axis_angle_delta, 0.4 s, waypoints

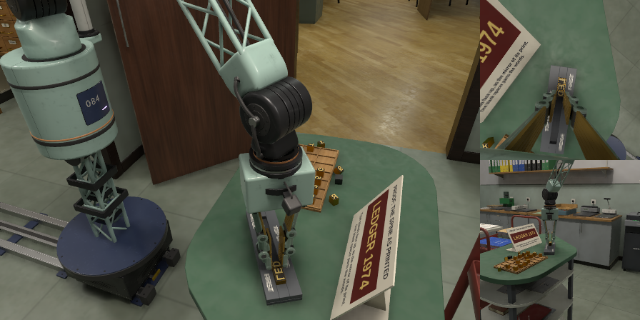R 899 -373 50, 0 0 -100, -87 -50 0, 19. Camera 1049 -858 647, -33 75 -57, 93 37 -6

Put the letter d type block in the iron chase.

position: 0.1 -0.1 -0.3; rotation: -0.05 0.24 -0.97 0.7; gripper: 3.0
